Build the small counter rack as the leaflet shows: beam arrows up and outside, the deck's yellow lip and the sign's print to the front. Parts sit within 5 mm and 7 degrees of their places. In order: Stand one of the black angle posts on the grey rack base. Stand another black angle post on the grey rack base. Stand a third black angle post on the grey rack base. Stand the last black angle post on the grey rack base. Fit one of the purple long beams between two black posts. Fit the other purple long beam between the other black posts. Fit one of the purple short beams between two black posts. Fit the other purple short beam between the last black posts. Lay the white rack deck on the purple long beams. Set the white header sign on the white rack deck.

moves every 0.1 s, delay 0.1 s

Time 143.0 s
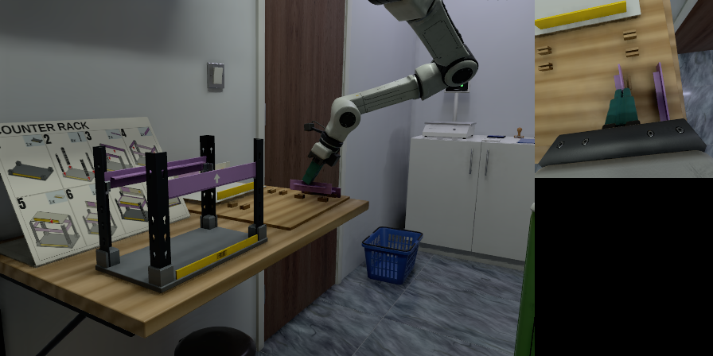C511 R529563574456587524548500588002e630477561

R474486459500478500500
R470485451500473500500
R467484447500471499500
R466483446499470499500e450495538
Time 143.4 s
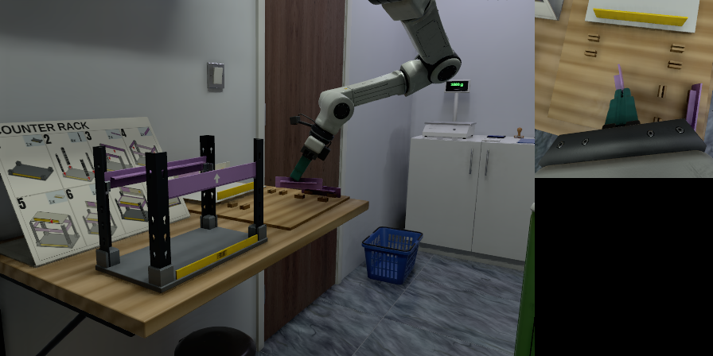C511 R516556553451587506510499599002e618474575

R466482445499469500500e442494537
R468483445500469500500e435496532
R468482445500470500500e429497526
R468481445499470500500
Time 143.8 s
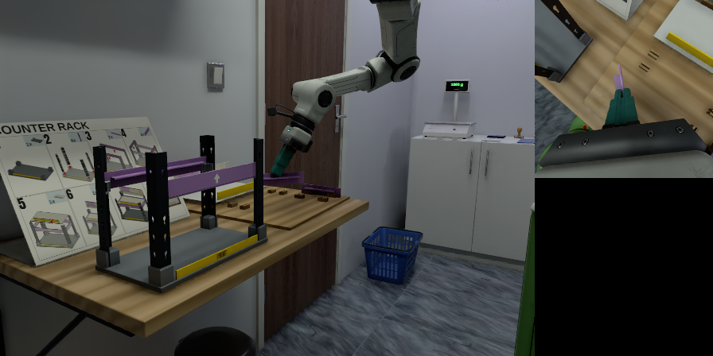C511 R503550532453587486470500596002e598473586

R469480446499470500500
R470480447500469500500
R470479447500469500500
R470478447500470500500
